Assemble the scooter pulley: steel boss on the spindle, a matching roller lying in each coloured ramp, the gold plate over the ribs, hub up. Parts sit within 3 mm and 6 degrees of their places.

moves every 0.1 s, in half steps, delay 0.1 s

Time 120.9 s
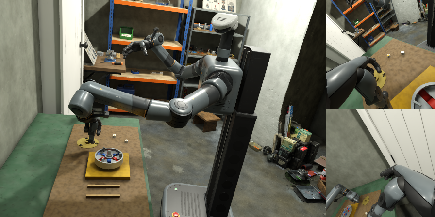C523 R467576612498538408400504504096t517487622i529606624m506607625r482607621e546618694 L441647490507600498503498400031t517488613i527424610m506456575r487460567e523600473

L465532541502498510500t500502503i499505499m500500498r500500498
L479522524t500498498i500501500m500500501r500500501
L491514511t500497495m500500501r500500501
L496506505t500498496i500499500r500500501
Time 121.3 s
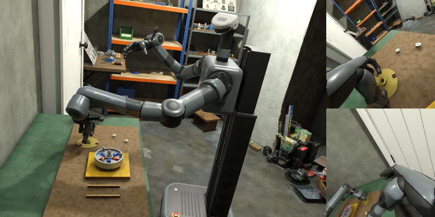C523 R467576612498538408400504504096t517487622i529606624m506607625r482607621e546618694 L433654500501600500505500400027t517486611i526428609m506456574r487460566e518603479

L499502502t500497499
L500500500t500498500i500502500m500500499r500500499
Lt500498500i500503500m500500497r500500497
Lt500499500i500499500m500499500r500501500
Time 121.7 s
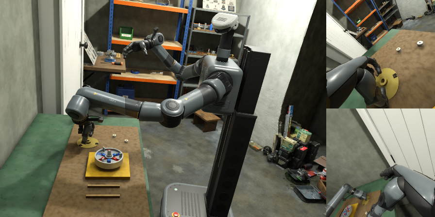C523 R467576612498538408400504504096t517487622i529606624m506607625r482607621e546618694 L432655501501600500505500400023t517482608i526427609m506456575r487460567e517604479

Li500498500m500500501r500500501
hold
hold
L499504502
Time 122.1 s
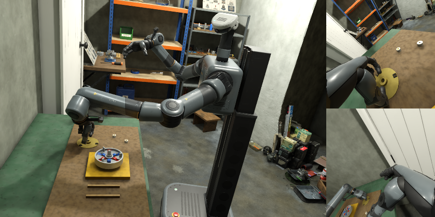C523 R467576612498538408400504504096t517487622i529606624m506607625r482607621e546618694 L432655501501600500505500400023t517481608i526427609m506456575r487460567e517604479

L498510504
L500514504
L500516504t500497500i500503500
L499516502t500495500i500505500
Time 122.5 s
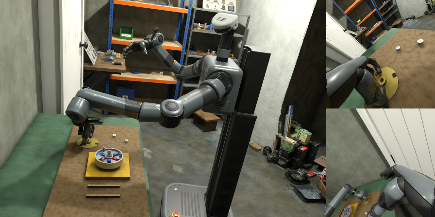C523 R467576612498538408400504504096t517487622i529606623m506607625r482607621e546618694 L432658501501600500505500400022t517481608i526427609m506456575r487460567e517604480

L499512502i500505500
L499508502i500505500
L500506500t500498500i500505500
Li500505500
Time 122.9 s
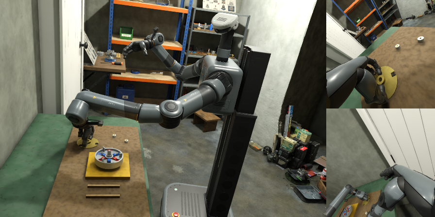C523 R467576612498538408400504504096t517487622i529606624m506607625r482607621e546618694 L432660502501600500505500400014t517476608i526433609m506456575r487460567e517605481

Lt500498500i500505500
Lt500497500i500499500
Lt500499500i500501500
Lt501494498i500507497m500500499r500500499
Lt501488495i499514493m500500497r500500497
Lt502483493i499518490
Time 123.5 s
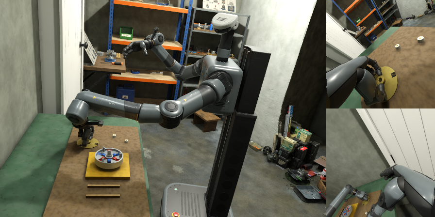C523 R467576612498538408400504504096t517487622i529606624m506607625r482607621e546618694 L432660502500600500505500400010t517473607i525437609m506456574r487460566e517605481

Lm500500497r500500497
L501500498t503482493i499518490m500500497r500500497
L501492498t503482492m500500497r500500497
L503478497m500500497r500500497
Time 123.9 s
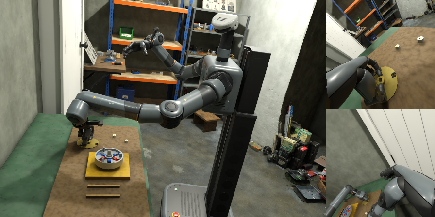C523 R467576612498538408400504504096t517487622i529606624m506607625r482607621e546618694 L432660502501600500505500400009t517472608i525438609m506456570r487460562e517605481

L510458487499496502500
L524442471499492502500i499519488m500500497r500499497
L540436448500486500500
L551438433502482501500m500500497r500499498e565470437
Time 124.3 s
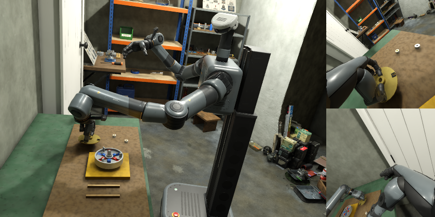C523 R467576612498538408400504504096t517487622i529606624m506607625r482607621e546618694 L436651497500600500509500400009t517472608i525437610m506456567r487459558e521603476

L558448423502482501500e568462438
L559454419501482498500
L562460418501482498500m500499499r500499499
L562466418500482500500
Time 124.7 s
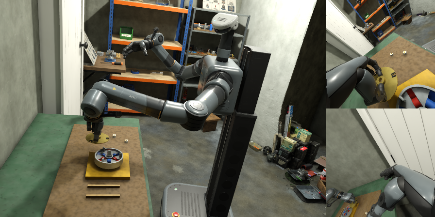C523 R467576612499538408400504503096t517487622i529606624m506607625r482607621e546618694 L448640480500600500523500403009t517472608i525438610m506456564r487458557e536596463

L560476422500482500500
L555488430501484498500
L539502450501488498500
L521510472
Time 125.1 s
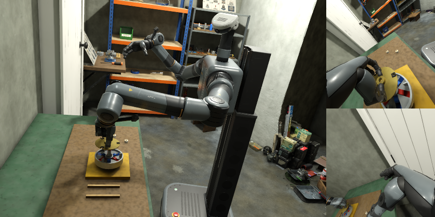C523 R468576612498538408400504503096t517487622i529606624m506607625r482607621e546618694 L461636464500600500536500407009t517472608i525438610m506455564r486457556e551587456

L507512488
L502508496
L500504500
hold
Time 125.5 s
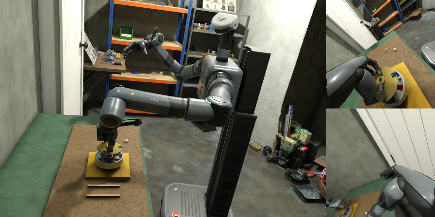C523 R467576612498538408400504504096t517487622i529606623m506607625r482607621e546618694 L462638461500600500537500407009t517472608i525438610m506455564r486457556e554586455

L502500501
hold
hold
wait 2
L499502502503504499500
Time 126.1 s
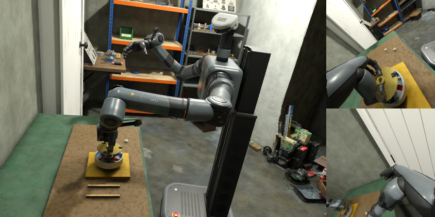C523 R467576612498538408400504504096t517487622i529606624m506607625r482607621e546618694 L463639462500600500537500407009t517472608i525438610m506455564r486457556e554586455

L498506504504508500500
L498510504504510500500
L499512502503508499500
L501512503
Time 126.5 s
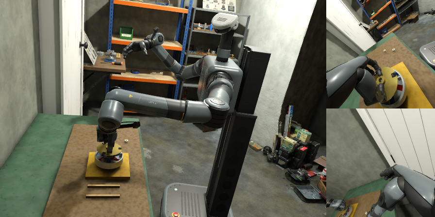C523 R467576612498538408400504504096t517487622i529606623m506607625r482607621e546618694 L462640462501600503532502405009t517472608i525438610m506455564r486457556e552589456

L502508501
L502506501
hold
L500500500
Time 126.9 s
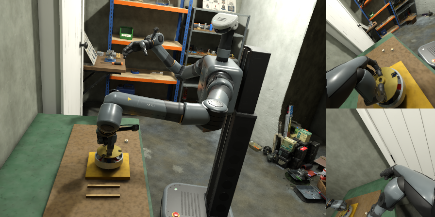C523 R467576612498538408400504504096t517487622i529606624m506607625r482607621e546618694 L463642462501600503531503405009t517472608i525438610m506455564r486457556e551590456

L500500500
hold
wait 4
L500500500
L500504500
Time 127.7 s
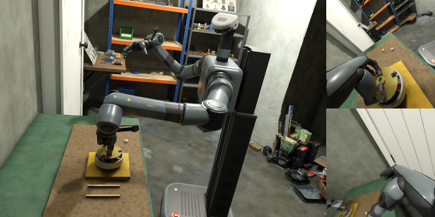C523 R467576612498538408400504504096t517487622i529606624m506607625r482607621e546618694 L462643462501600503531503405009t517472608i525438610m506455564r486457556e551590456

L502508501
L502510501
L500508500500502500500
L500506500e497498501
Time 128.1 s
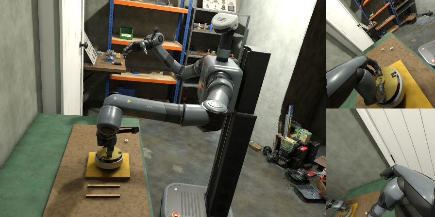C523 R467576612498538408400504504096t517487622i529606624m506607625r482607621e546618694 L463644462501600503531503405009t517472608i525438610m506455564r486457556e551591456

Le500494500
L500500500
hold
hold
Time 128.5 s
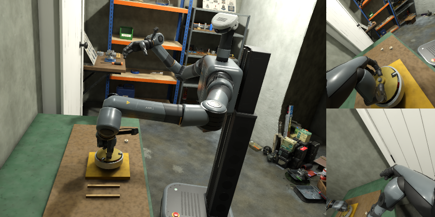C523 R467576612498538408400504504096t517487622i529606624m506607625r482607621e546618694 L462646462501600503530503405009t517472608i525438610m506455564r486457556e551591456

hold
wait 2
L502500501t501491497i499510495
Lt500501500i500501500
Li500499500
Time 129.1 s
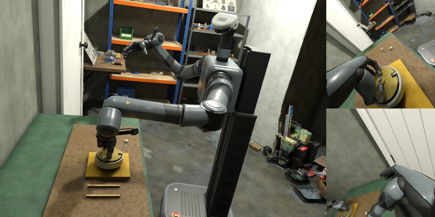C523 R467576612498538408400504504096t517487622i529606623m506607625r482607621e546618694 L463646462501600503530503405009t517472608i525438610m506455564r486457556e551591456

L500500500t500502500i500498500
Lt500502500i500498500
Lt500503500i500497499
Lt500508501i501492499m500501504r500501504
Lm500500506r500502506
Lm500500506r500502507
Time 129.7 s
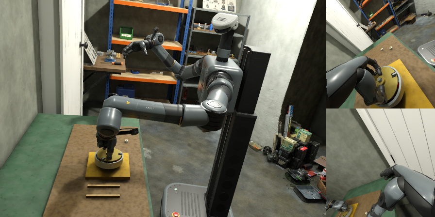C523 R467576612498538408400504504096t517487622i529606624m506607625r482607621e546618694 L463646462501600503530503405017t517477608i526432609m506455565r487458557e551591456

Lt501502499i500499500m500500506r500501505
L500496500m500501505r500500504
L500488500
L504472502t500506503i501493501m500500502
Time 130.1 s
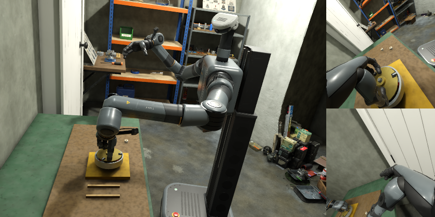C523 R467576612498538408400504504096t517487622i529606624m506607625r482607621e546618694 L463645462501600503530503405023t517482607i526428609m506456573r487460565e551591456

L508454506500502504500t499511511i501488509r500500501
L521446511500506511500t499513515i501485515e534448491
L538452519501510518500t500507510e555408493
L550458522501512522500e556370507
